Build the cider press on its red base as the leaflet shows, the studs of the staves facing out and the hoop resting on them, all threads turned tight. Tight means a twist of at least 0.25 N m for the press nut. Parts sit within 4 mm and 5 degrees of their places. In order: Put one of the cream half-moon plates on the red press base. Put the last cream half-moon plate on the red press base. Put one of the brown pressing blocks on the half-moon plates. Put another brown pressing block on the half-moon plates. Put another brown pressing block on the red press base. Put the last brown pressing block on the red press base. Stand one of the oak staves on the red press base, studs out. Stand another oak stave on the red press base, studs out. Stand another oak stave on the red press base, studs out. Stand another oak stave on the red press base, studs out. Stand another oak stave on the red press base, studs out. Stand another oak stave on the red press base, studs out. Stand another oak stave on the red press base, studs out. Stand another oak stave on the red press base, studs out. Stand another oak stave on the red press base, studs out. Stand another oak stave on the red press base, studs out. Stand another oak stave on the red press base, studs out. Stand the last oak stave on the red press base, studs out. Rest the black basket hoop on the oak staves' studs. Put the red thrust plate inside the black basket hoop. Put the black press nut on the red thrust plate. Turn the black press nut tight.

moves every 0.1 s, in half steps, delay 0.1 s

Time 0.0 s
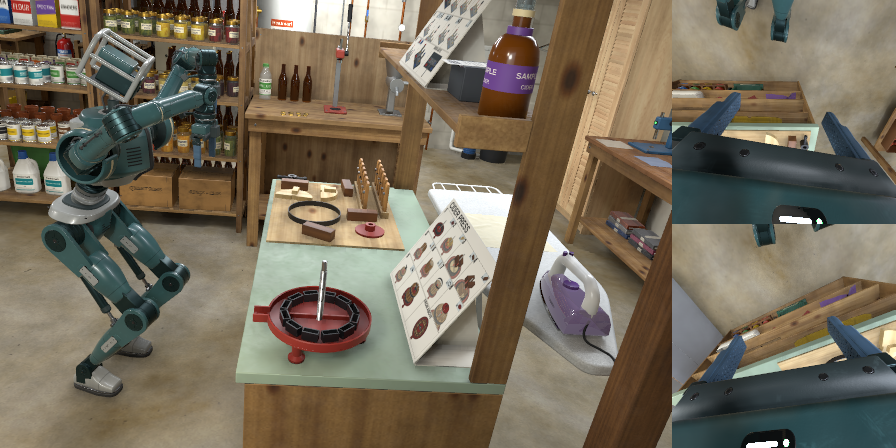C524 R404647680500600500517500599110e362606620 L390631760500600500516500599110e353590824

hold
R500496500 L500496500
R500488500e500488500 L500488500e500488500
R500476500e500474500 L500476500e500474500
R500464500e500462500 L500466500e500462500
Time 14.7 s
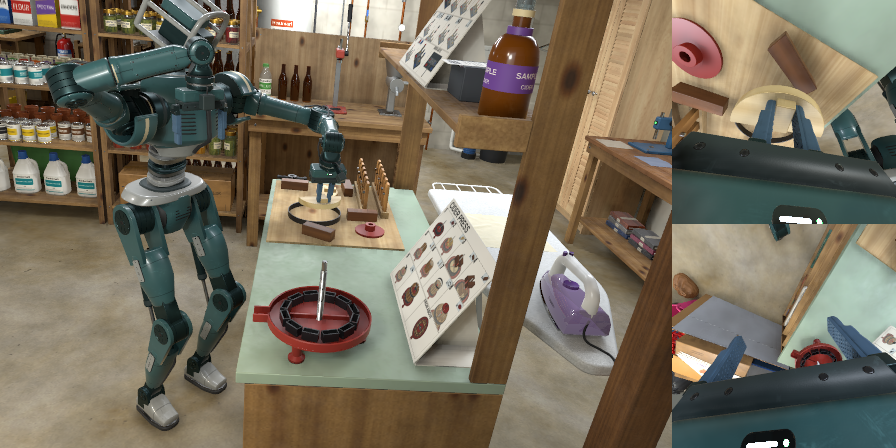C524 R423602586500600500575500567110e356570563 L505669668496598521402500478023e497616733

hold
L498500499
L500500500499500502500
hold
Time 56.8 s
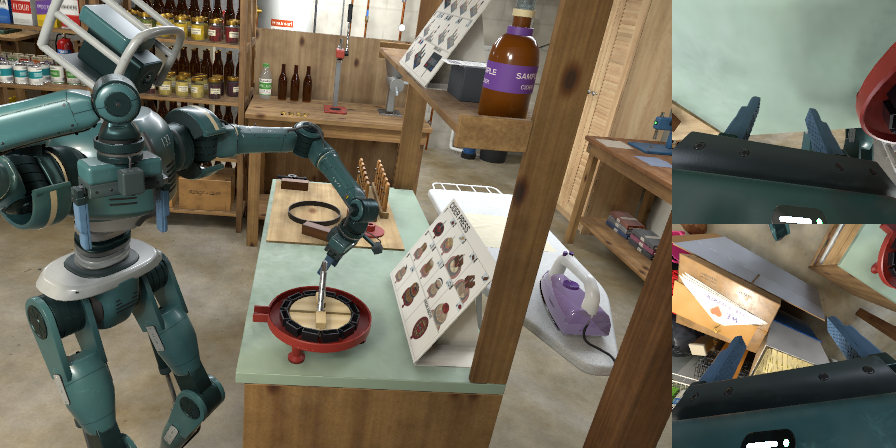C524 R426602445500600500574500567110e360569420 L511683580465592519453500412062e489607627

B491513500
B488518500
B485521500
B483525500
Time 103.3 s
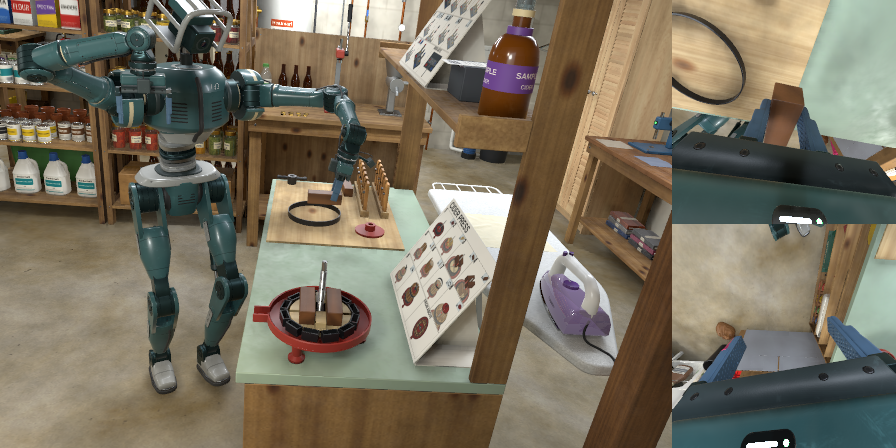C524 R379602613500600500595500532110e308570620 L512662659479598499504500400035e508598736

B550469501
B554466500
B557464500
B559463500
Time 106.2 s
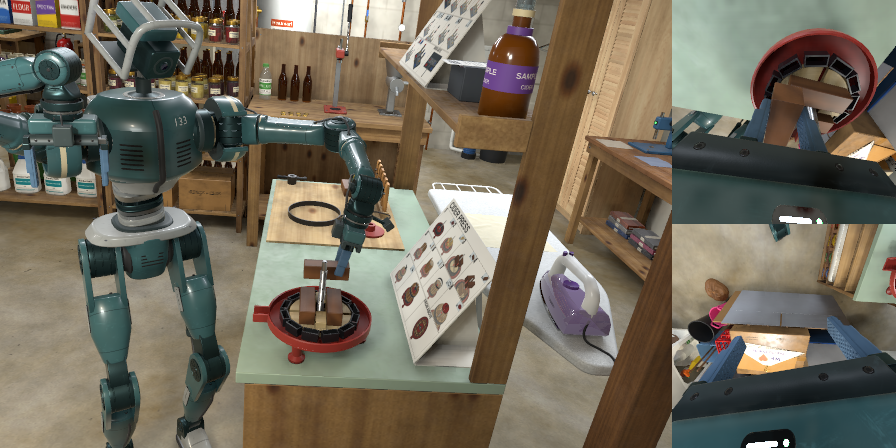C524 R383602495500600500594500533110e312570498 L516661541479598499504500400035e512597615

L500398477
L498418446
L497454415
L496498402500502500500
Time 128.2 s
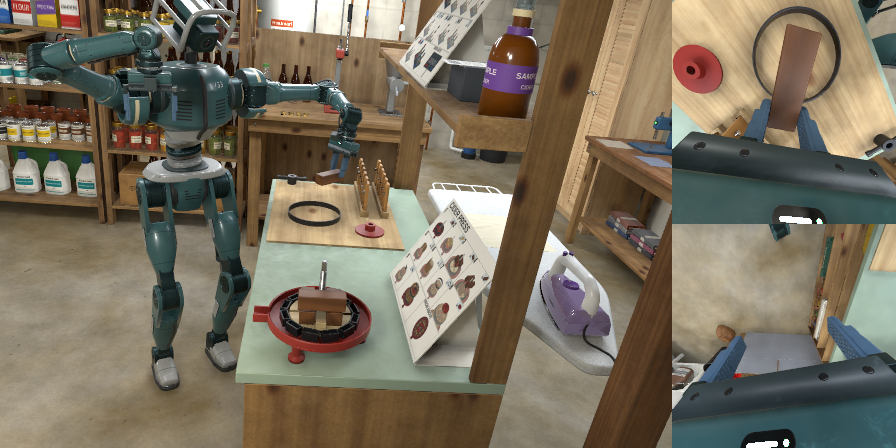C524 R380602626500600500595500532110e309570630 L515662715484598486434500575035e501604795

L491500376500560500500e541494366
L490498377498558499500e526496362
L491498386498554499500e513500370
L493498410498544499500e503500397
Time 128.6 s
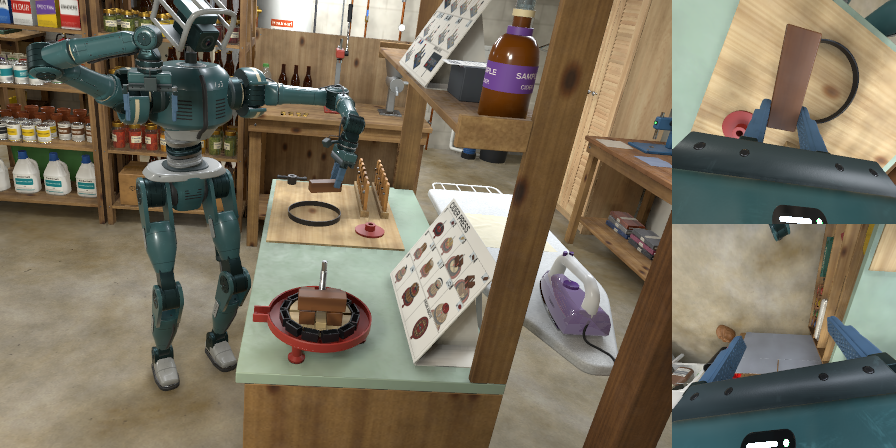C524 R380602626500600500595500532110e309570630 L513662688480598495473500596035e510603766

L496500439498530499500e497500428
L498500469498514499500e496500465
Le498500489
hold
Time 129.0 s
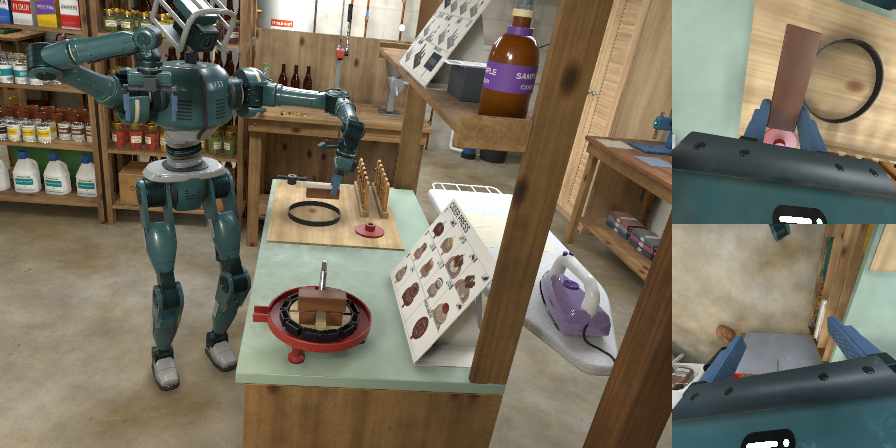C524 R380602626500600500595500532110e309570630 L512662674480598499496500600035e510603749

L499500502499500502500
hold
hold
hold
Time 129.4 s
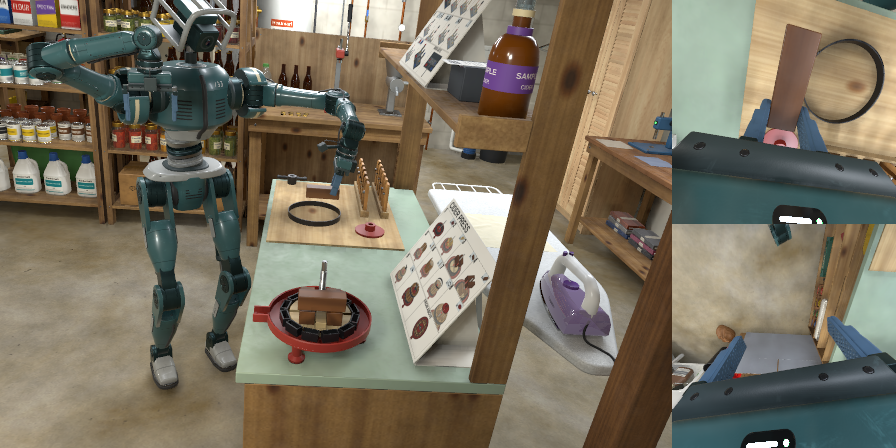C524 R380602626500600500595500532110e309570630 L512662674479598499496501600035e510603749

B503498500
B509494500
L501500498 B517489500
B524485500
B530481501
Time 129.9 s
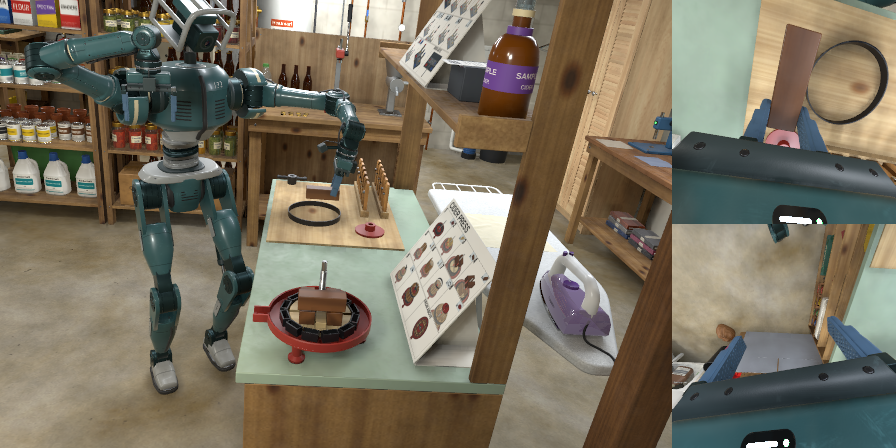C524 R380601622500600500595500532110e309570625 L512662670479598498496501600035e510603745

B536477501
B541473501
B546470500
B550468500
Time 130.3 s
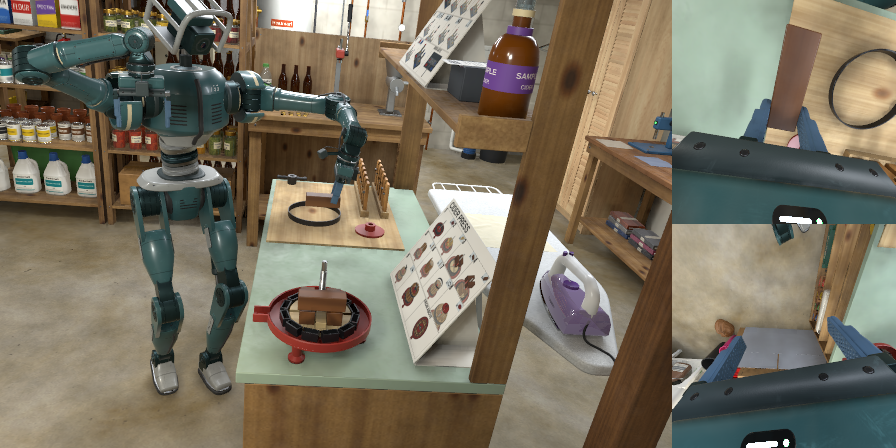C524 R381601604500600500595500533110e310570608 L512662653479598498496501600035e511603728

B553466501
B556464501
B558462501
B560461501
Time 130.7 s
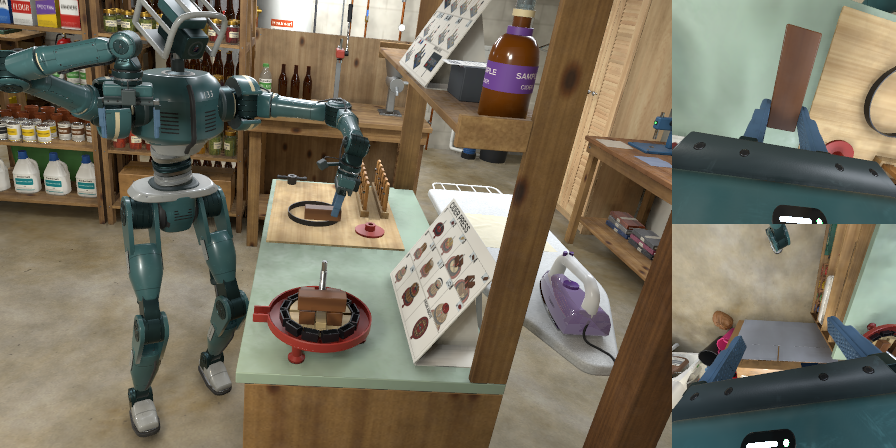C524 R381602577500600500594500533110e310570581 L513662626479598498496501600035e511603702

B560461501
B559462501
B558463500
B556464500
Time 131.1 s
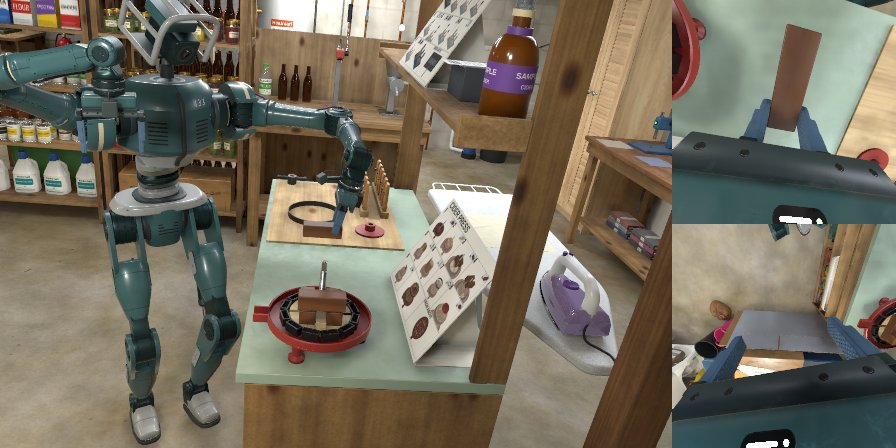C524 R382602547500600500594500533110e311570550 L514662596479598499495501600035e511603671

B554466501
B550468501
B545471501
B540474500
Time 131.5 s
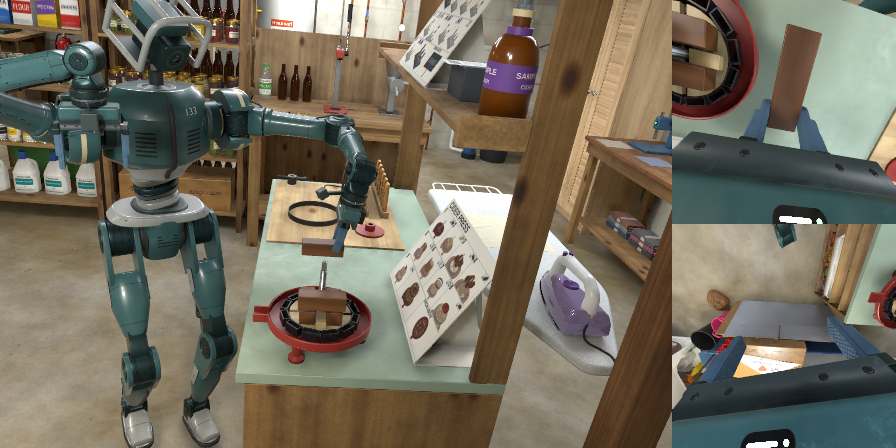C524 R383602519500600500594500533110e312570523 L515662569479598499495500600035e512603644

B535477500
B529481500
B523485501
B516490501
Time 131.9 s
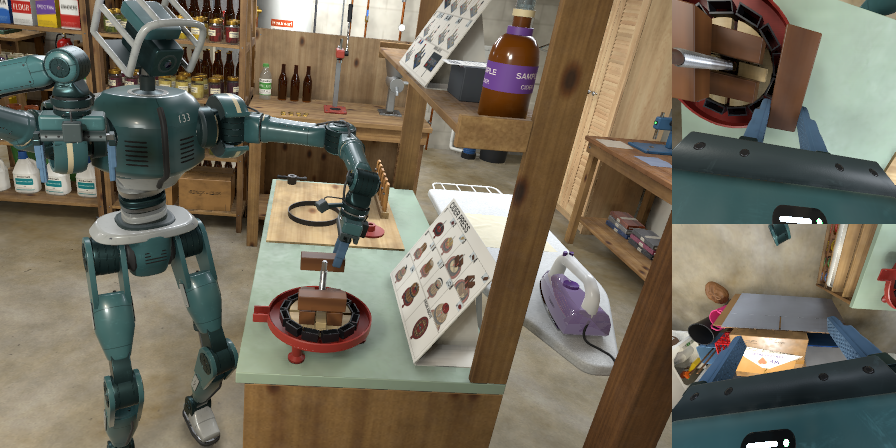C524 R383602500500600500594500533110e313570504 L515662550479598499495500600035e513603626

B509494500
hold
hold
hold
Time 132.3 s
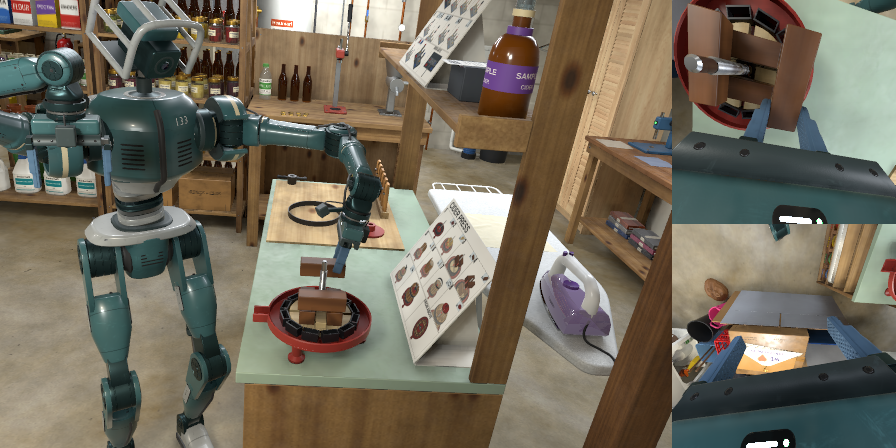C524 R384602495500600500594500533110e313570499 L515662545479598499495500600035e513603620

hold
hold
hold
hold
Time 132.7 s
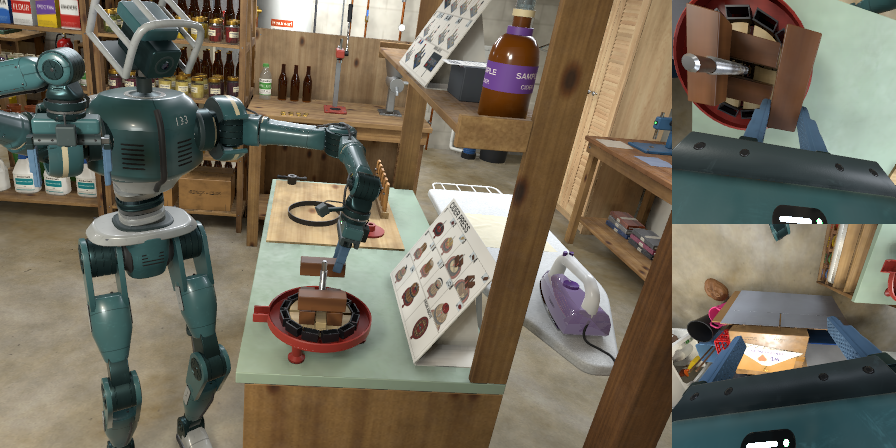C524 R384602496500600500594500533110e313570499 L515662545479598498495501600035e513603621

L501500476
L500500453500502500500
L500502450
L501504466
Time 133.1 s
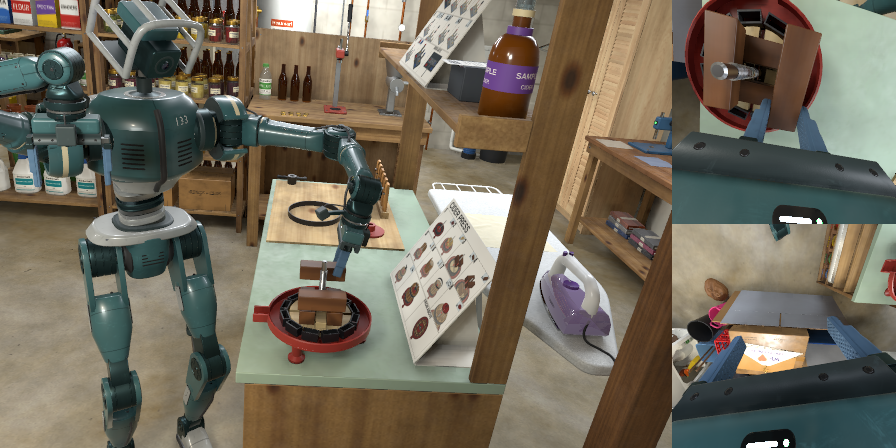C524 R384602495500600500594500533110e313570499 L515662539479598499496500600035e512603615

L502502484500500500500
L501500496
hold
hold
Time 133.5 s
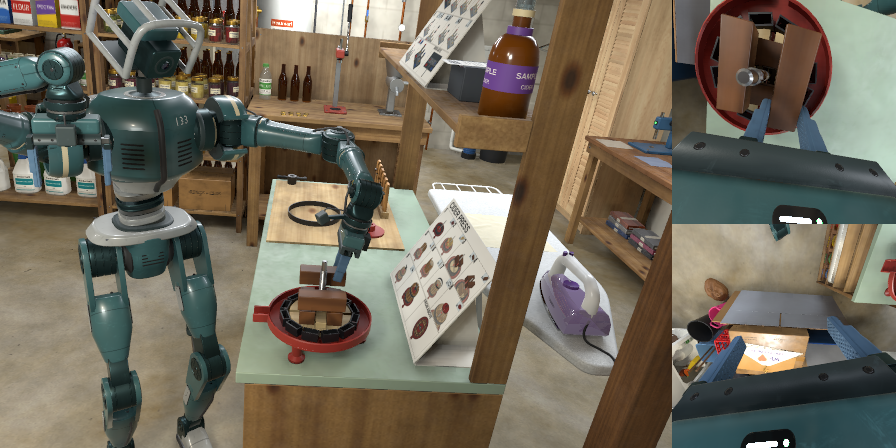C524 R384602496500600500594500533110e313570499 L515663536479598499496500600035e511604610

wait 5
L501510496501502498500
L500522490
L499528492
L498524496
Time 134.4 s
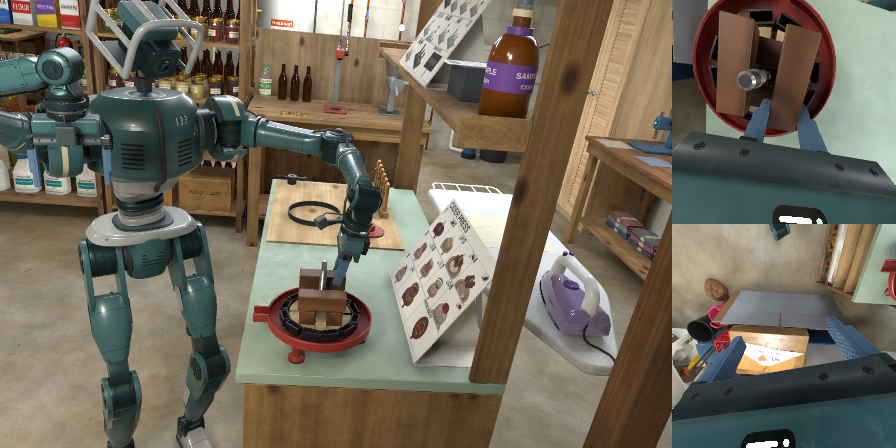C524 R384602495500600500594500533110e313570499 L515666534480598500497500600035e511605609

L500516500500500500500
L500508500
L500504500
hold
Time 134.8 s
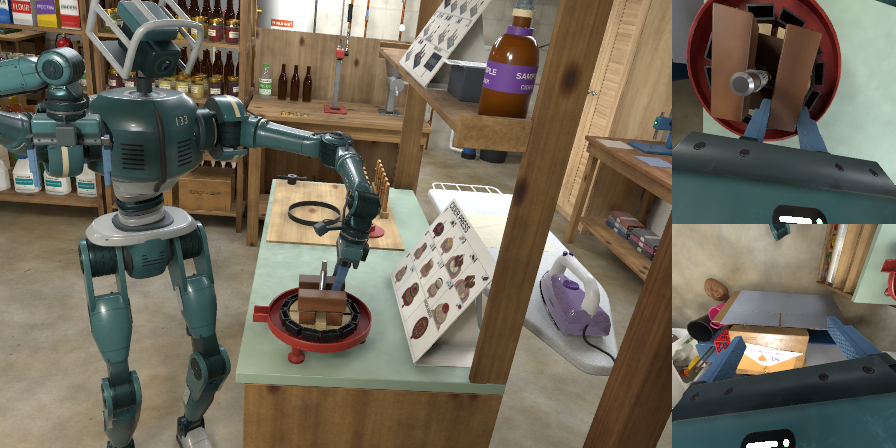C524 R384602496500600500594500533110e313570499 L515669534480598500497500600035e510606608

hold
L500502500501500498510
L500502500501500498509
hold
hold
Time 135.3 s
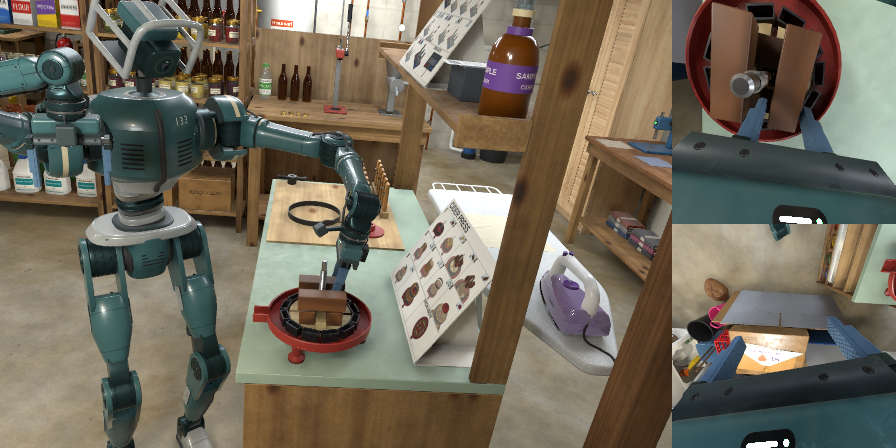C524 R384602496500600500594500533110e313570499 L515669534480598500497499600044e510606608

L500486500
L500464500
L502454514500496500500
L505466536500492500500
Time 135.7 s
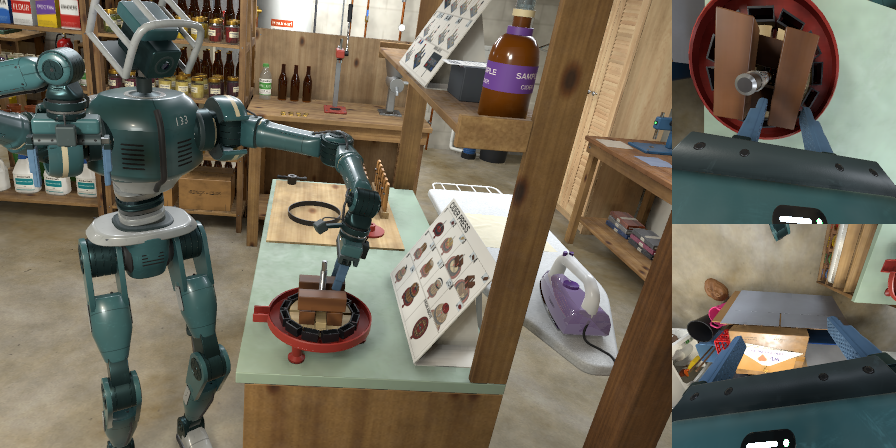C524 R384602495500600500594500533110e313570499 L515666534480598500497499600044e510605608

L511484568500484500500
L515494599500476497500
L520498620501470496500
L521498628502468497500
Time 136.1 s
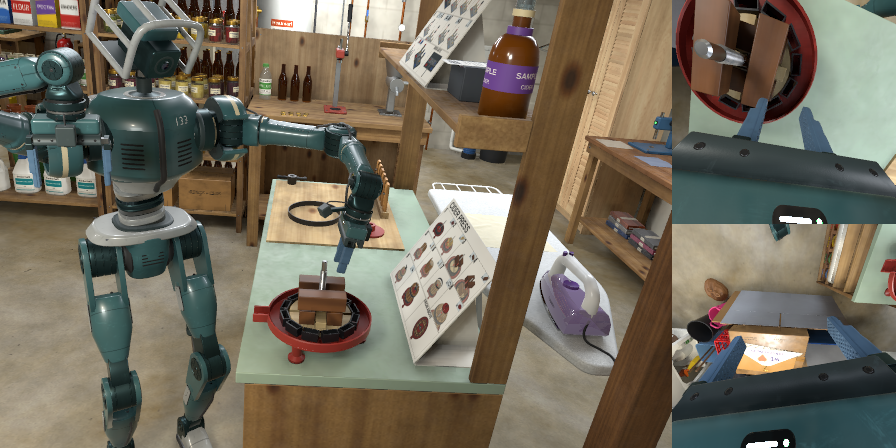C524 R384602495500600500594500533110e313570499 L517661548482598498486499599044e513603623

L520500630502470497497
L520500630502470497500
L520500630502468497500
L520500630502468497500
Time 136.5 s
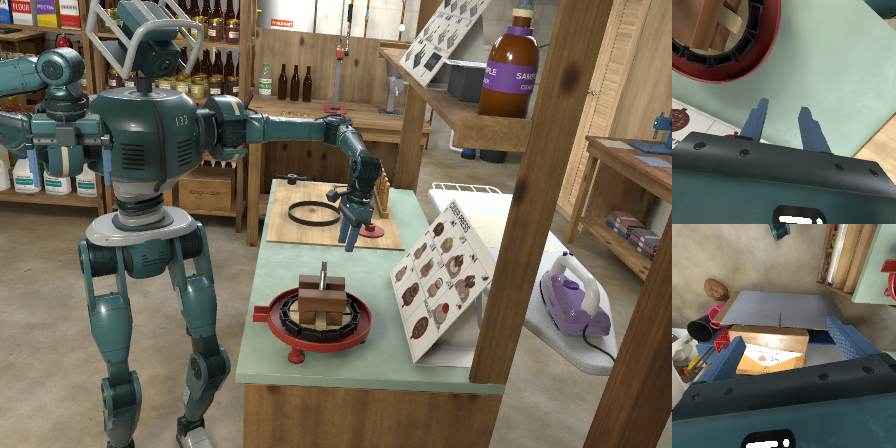C524 R384602495500600500594500533110e313570499 L522661575486599495463500593041e509603651

L523500630502470497500
L523500630502470497500
Re500500500 L521500628502468497500e433508589
L520500630504468498500e430510580
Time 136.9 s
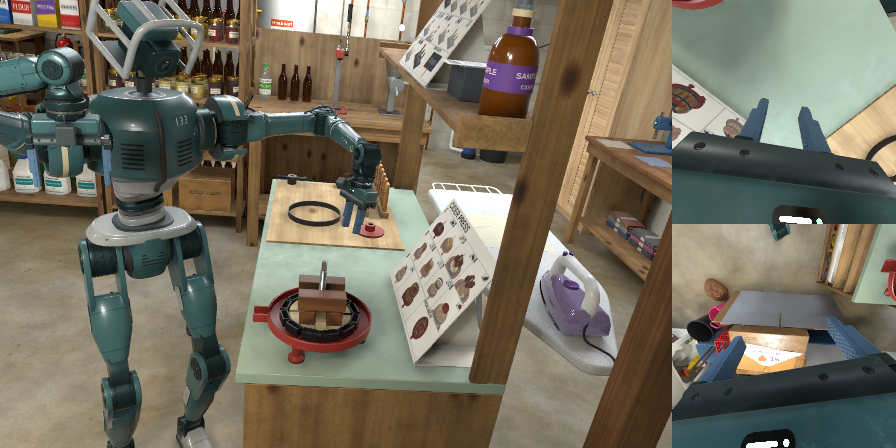C524 R384602496500600500594500533110e313570499 L526661603490599493443500582041e497603675

L521498631504470498500e428510569
L521498631505470496500
L523500630505468496497
L521500631504468498500
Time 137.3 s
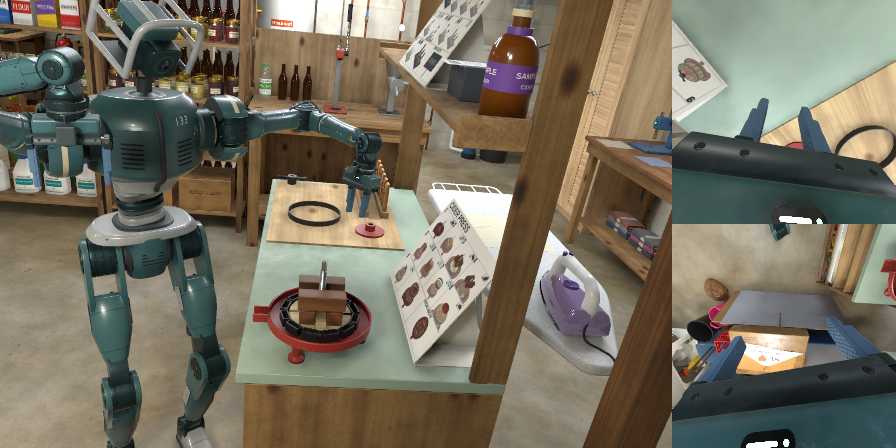C524 R384602496500600500594500533110e313570499 L530661631494600493425500567041e481605690

L520498630504470498500e442506534
L521500631505470496500
L523500630505468496500
L521500631504468498500
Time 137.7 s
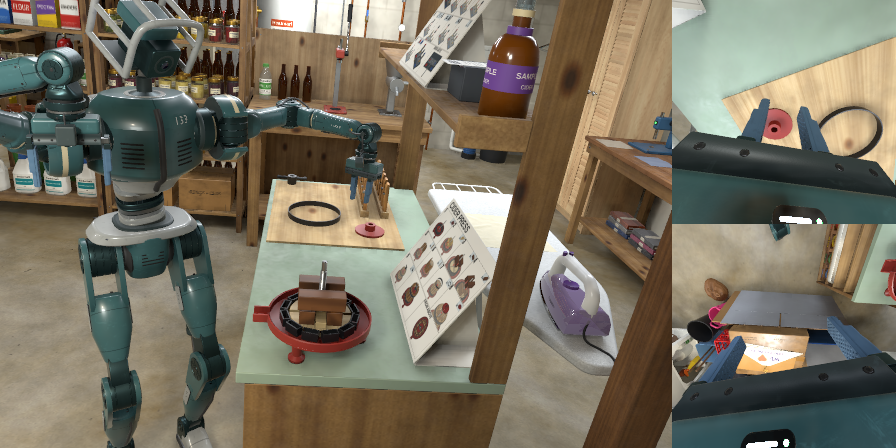C524 R384602496500600500594500533110e313570499 L534661659497600494412500548038e469605698

L521498631504468498500e477498510
L521498631504468498500e486504505
L520498630506470499500e500500500
L521500631507470498500e514496495
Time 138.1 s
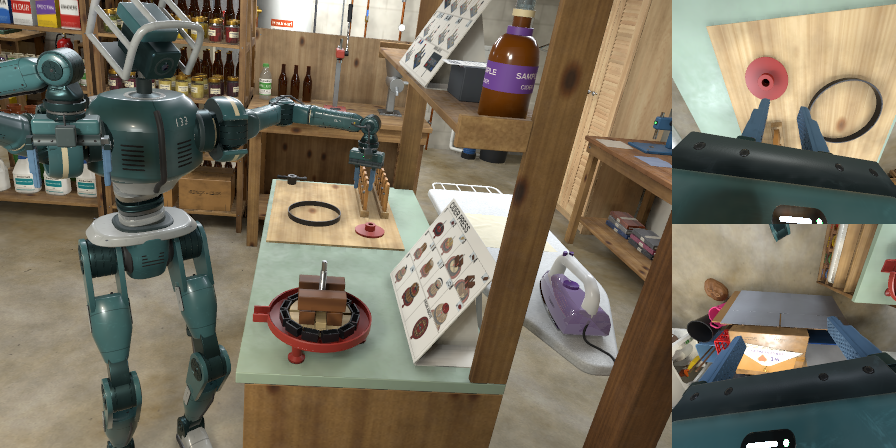C524 R384602496500600500594500533110e313570499 L539661687499600496403500525038e464605700

L522502627507470498497e520498490
L520500620506472499500e538498483
L516502595506478499500
L511510558504486498500
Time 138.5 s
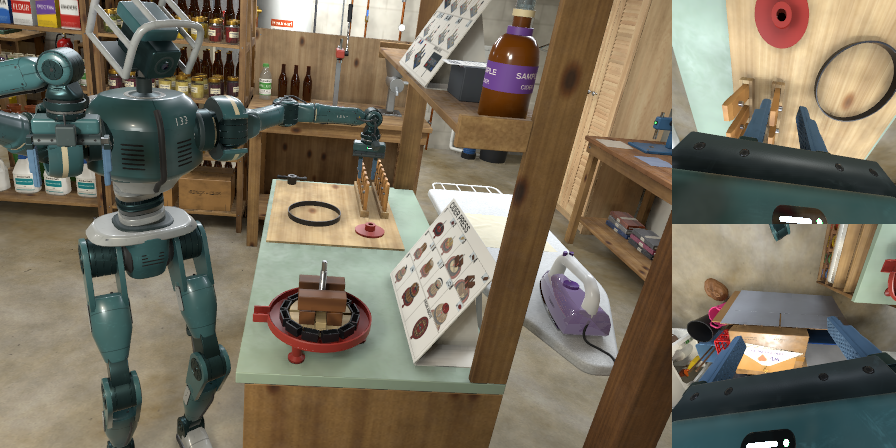C524 R384602496500600500594500533110e313570499 L542661714500600499400500504035e468604698

L507512528
L504506508501498498500
hold
hold
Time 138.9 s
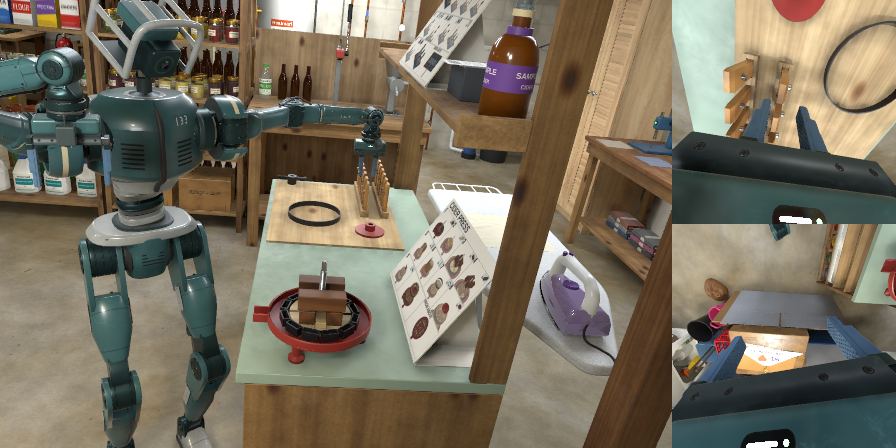C524 R384602496500600500594500533110e313570499 L543662722501600500400501497035e472605696

hold
hold
L504510491500498503500
L508522483
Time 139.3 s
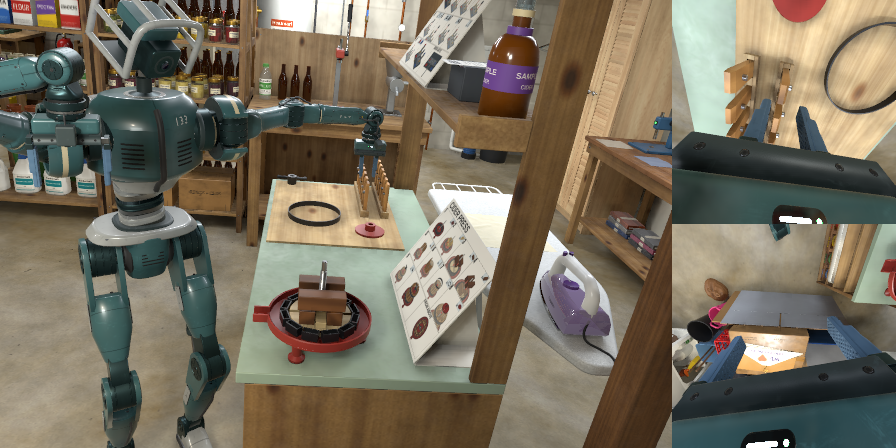C524 R384602496500600500594500533110e313570499 L544662722501600500400501497035e472605696

L506536485499498502500
L502544494
L500544500
L500538500
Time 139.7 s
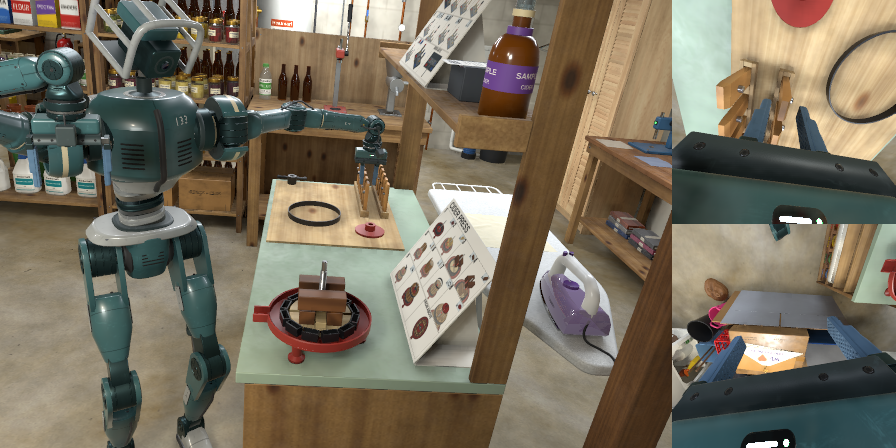C524 R384602496500600500594500533110e313570499 L545670720499600500400499495035e474607695

L500524500
hold
hold
L500498500500500500465
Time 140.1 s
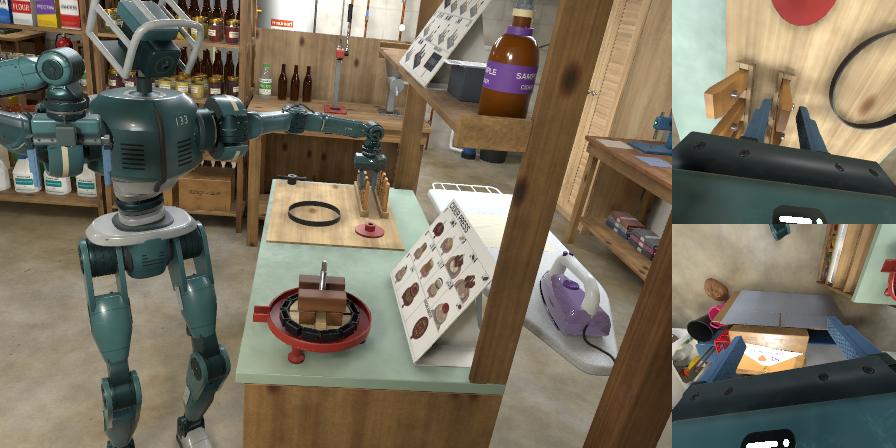C524 R384602496500600500594500533110e313570499 L545674720499600500400499495035e474609694

hold
L500500500
hold
hold
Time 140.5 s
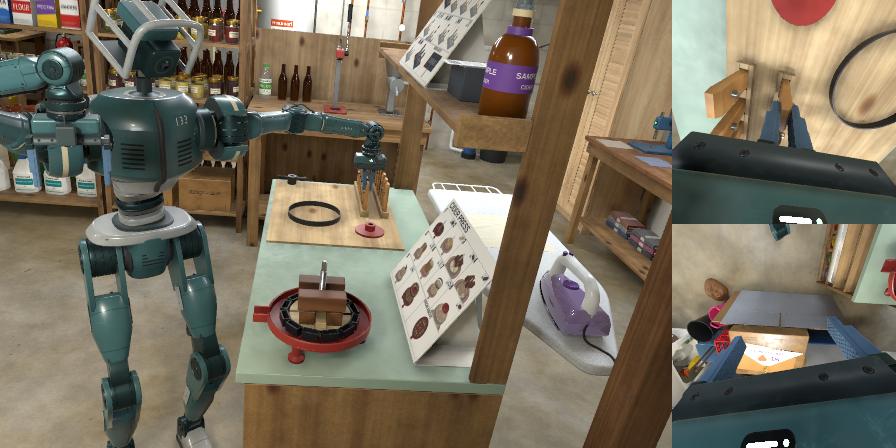C524 R384602496500600500594500533110e313570499 L545674720499600500400499495012e474609694

hold
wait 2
L500472500
L501442498e494484505
L496414489500498500500
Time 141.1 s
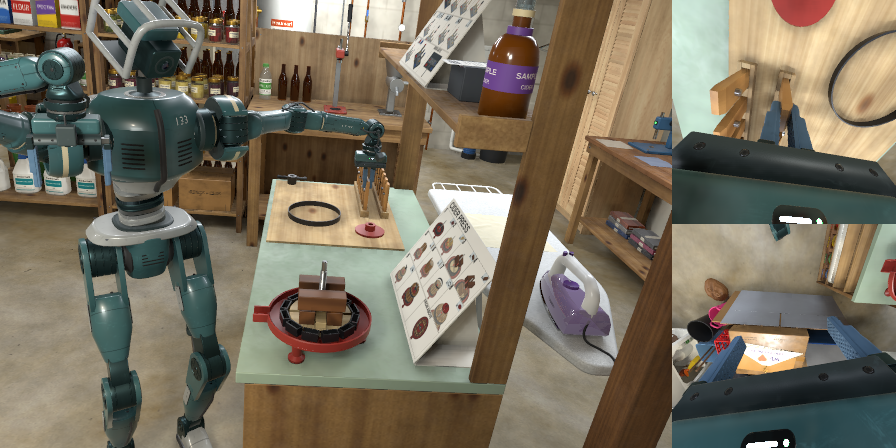C524 R384602496500600500594500533110e313570499 L545670720499600500400499496011e474608695

L491404476500494500500
L481422446500488500500
L471450416500482500500
L462478394499478502500e449496522
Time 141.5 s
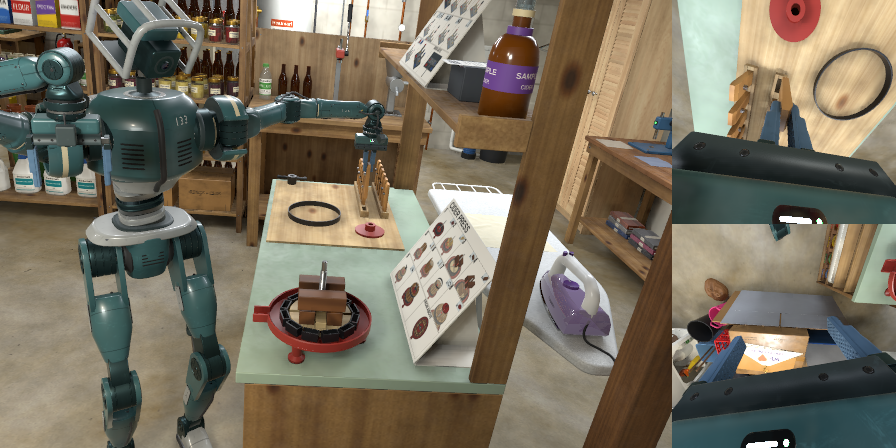C524 R384602496500600500594500533110e313570499 L542654712500600501401500489011e469602698

L456494382499476502500e460508517
L455500376497474500500e468510513
L455502374497472500500e477504508
L455502374498472503500e493502502
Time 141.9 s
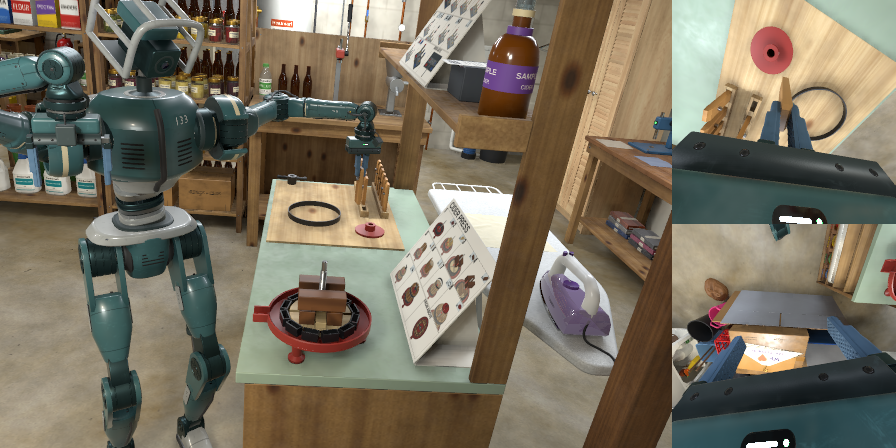C524 R384601496500600500594500533110e313569499 L534651687500600501404501472011e460602701

L455502374498474503500e503506500
L455500374499474502500e512504497
L454502375499474502500
L454502375499474502500
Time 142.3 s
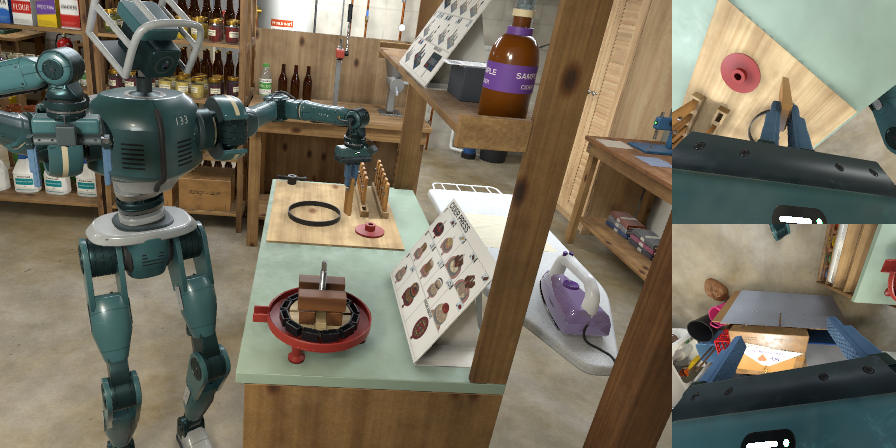C524 R384601496500600500594500533110e313570499 L524652661500600501411500454011e460602701

L455502374499472502500e551500478
L455500376499472502500e562506471
L455500376499474502500
L455502376499474502500
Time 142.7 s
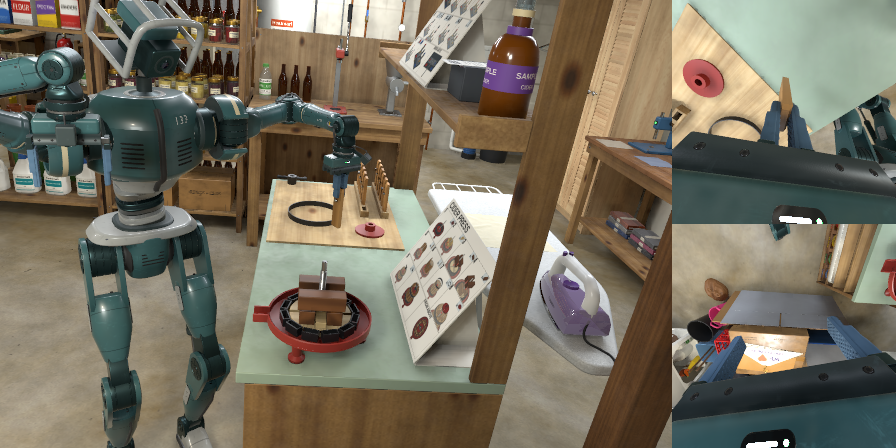C524 R384602496500600500594500533110e313569499 L515652635500600501422500437011e470602697

L455502376499474502500
L455500376499474502500
L456500379499474502500
L456500379499472502500
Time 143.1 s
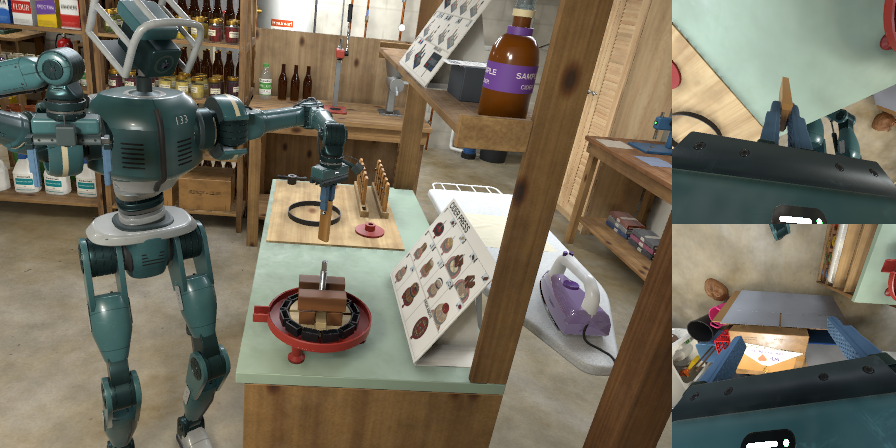C524 R384602496500600500594500533110e313569499 L506652608499600501435500424011e488601684

L456500379500472500500
L457500378500474500500
L459500379500474500500
L457500378499474502500e544506365
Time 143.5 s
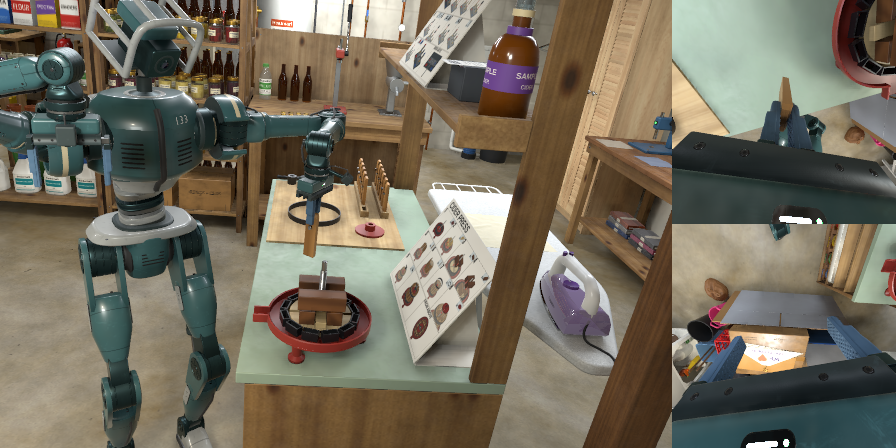C524 R384602495500600500594500533110e313569499 L497652582499600501451501413011e506603660

L456500379500472500500e531502363
L457500378498472499500e516496362
L457500378498474499500e503500367
L460498377497474500500e490500370
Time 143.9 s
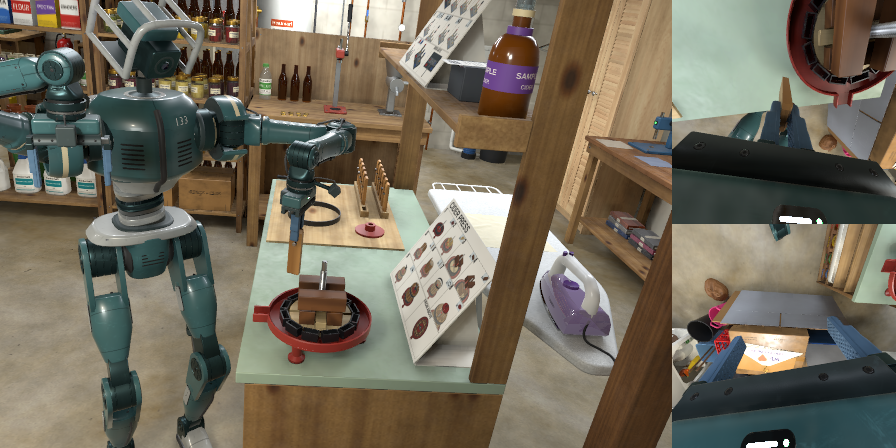C524 R384602495500600500594500533110e313570499 L488652556500600501470501405011e513603631

L463500377499474502500
L472500374500474500500
L486500372500474500500
L512500374498472499500
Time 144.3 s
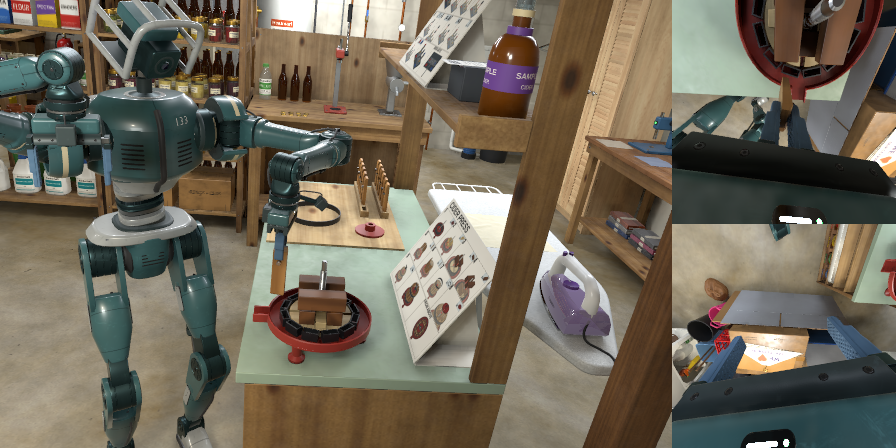C524 R384602496500600500594500533110e313570499 L481652530499600501488501401011e509604603

L537502380498472499500
L563502397498474499500
L579500415497476498500
L591500436497478498500
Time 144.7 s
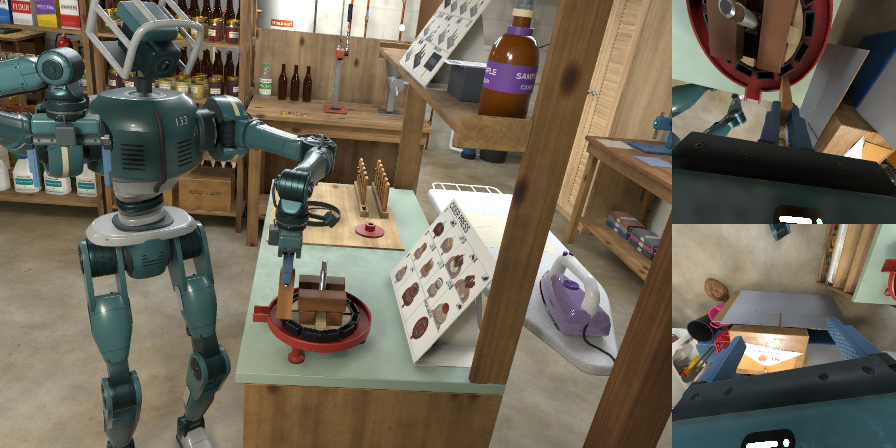C524 R384602495500600500594500533110e313570499 L489652506499600501508502400011e498603582

L597500458498478499500
L595500487498480499500
L586500519498482499500
L568508533500484497500
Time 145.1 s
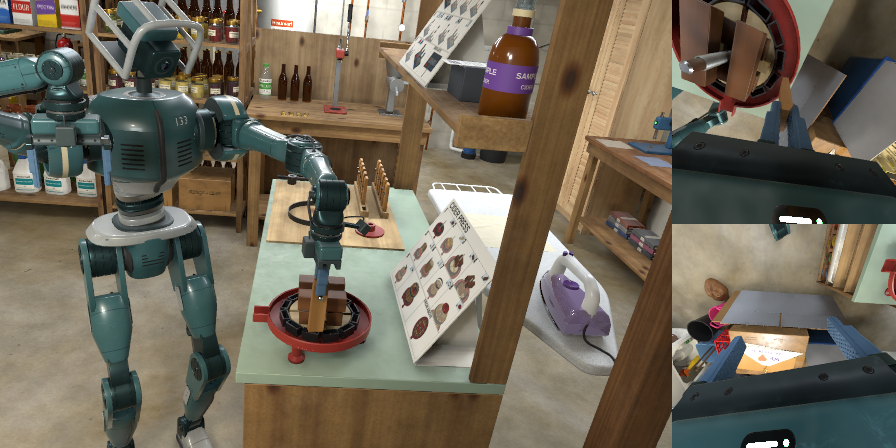C524 R384602495500600500594500533110e313570499 L507652499499600501523501403011e490602572

L541520528
L518524513500496500500
hold
hold
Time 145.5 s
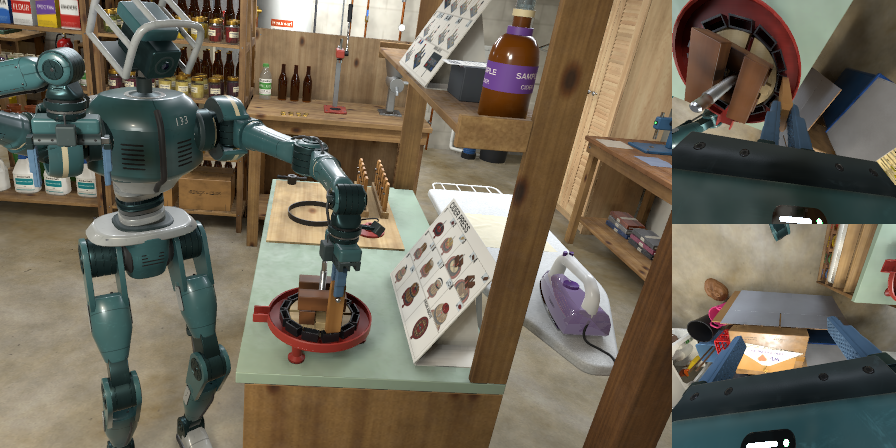C524 R384602495500600500594500533110e313570499 L515656504499600500529500404011e494603576

hold
L498498503
L495500506500500497500
L494500508
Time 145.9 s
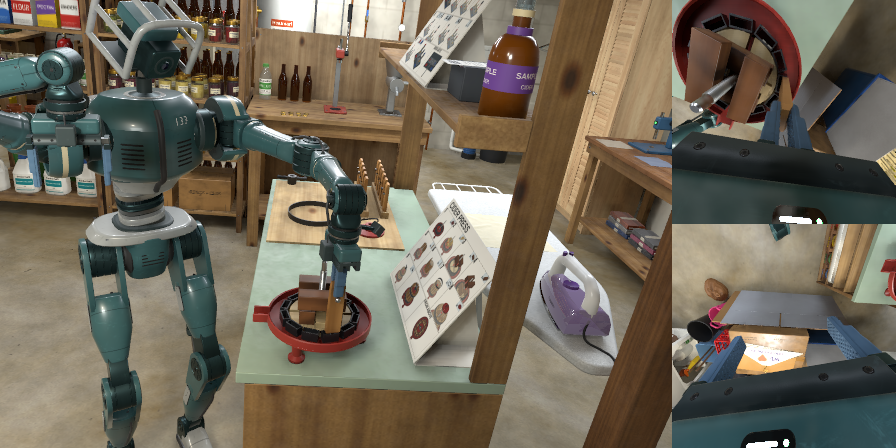C524 R384602495500600500594500533110e313570499 L514655504500600500529500404011e494604577

L495502506501500498500
L495506504501500498500
L496510502
L499510502
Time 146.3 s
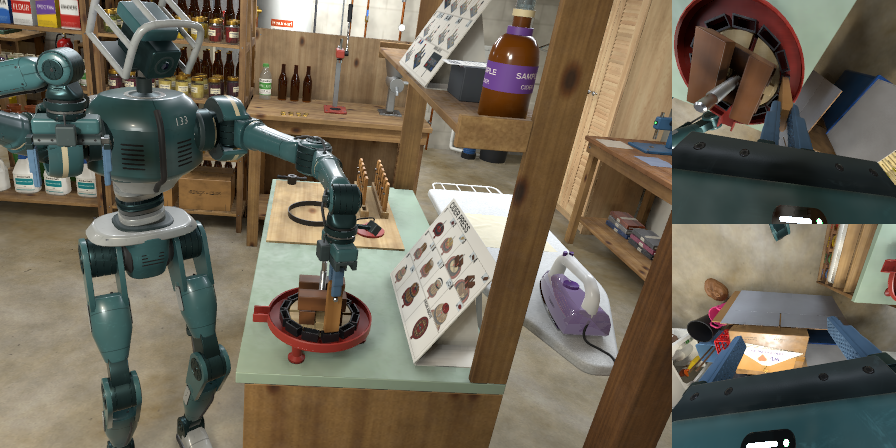C524 R384602495500600500594500533110e313570499 L513656505502600500529500404011e496604579

L500510500
L500512500
L500512500
L500512500
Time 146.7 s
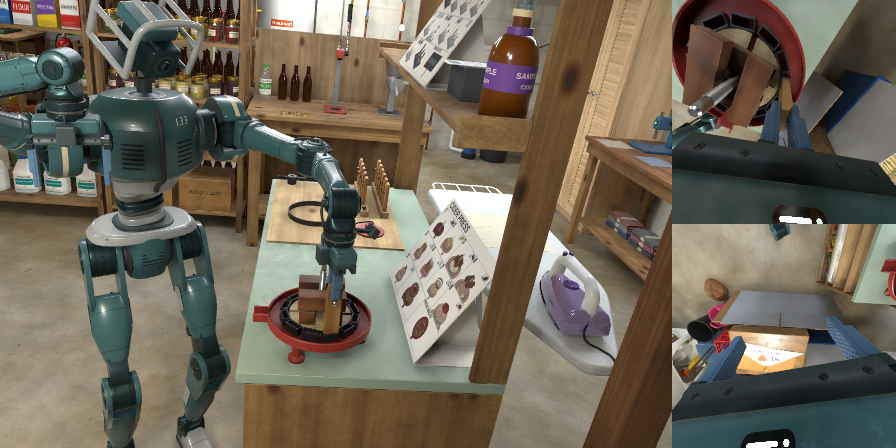C524 R384602495500600500594500533110e313570499 L513659505501600500529500404011e496605579

L500512500
L500510500
L500510503
L500510503
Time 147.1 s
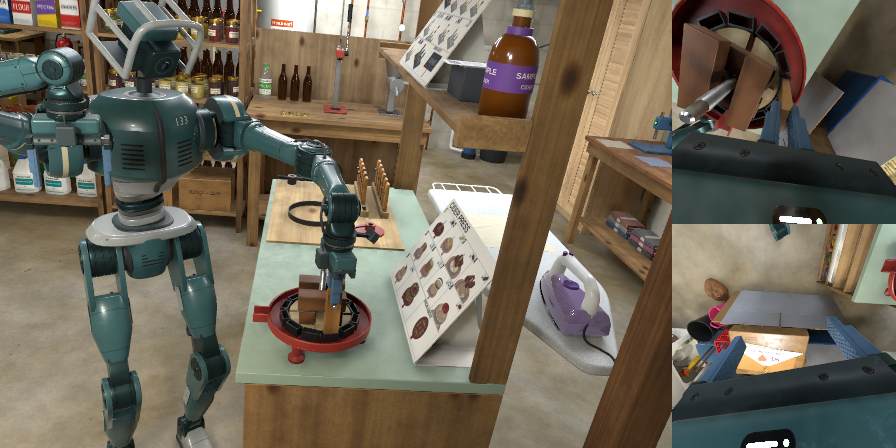C524 R384602495500600500594500533110e313570499 L513661505501600500529500404011e496606579

hold
L500502500
hold
hold
